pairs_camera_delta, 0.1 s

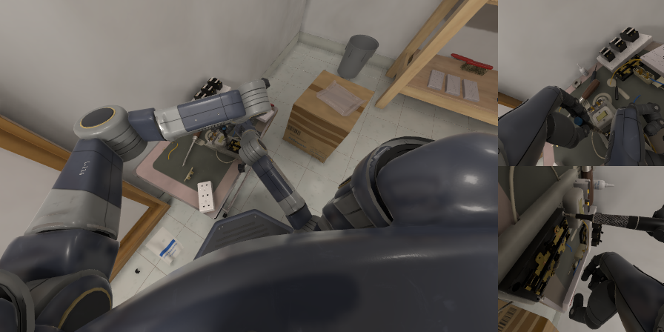R 17 -160 699, 48 -33 81, -80 -54 26, 13, tips 18 27 106, 18 67 108, 7 44 74, -10 40 66, -21 39 59. L -84 -130 587, -4 41 91, 84 50 -19, 5, tips 14 -37 124, 23 -54 125, 7 -59 125, -10 -43 56, -22 -42 51. Camera 1082, 0 -44 -90

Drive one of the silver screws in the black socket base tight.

R: position x=+0 y=+0 z=+0 rotation rx=+0.0 ry=+0.0 rz=+0.0 grip=+1 thumb thumb_x=+0 thumb_y=+0 thumb_z=+0 middle middle_x=+0 middle_y=+0 middle_z=+0 ring ring_x=+0 ring_y=+0 ring_z=+0 little little_x=+0 little_y=+0 little_z=+0 | L: position x=+1 y=+1 z=+0 rotation rx=-0.5 ry=+0.0 rz=-0.4 grip=-5 thumb thumb_x=+3 thumb_y=-11 thumb_z=-3 index index_x=-1 index_y=+3 index_z=-1 middle middle_x=-1 middle_y=+8 middle_z=-4 ring ring_x=+0 ring_y=+1 ring_z=+0 little little_x=+1 little_y=+1 little_z=+1
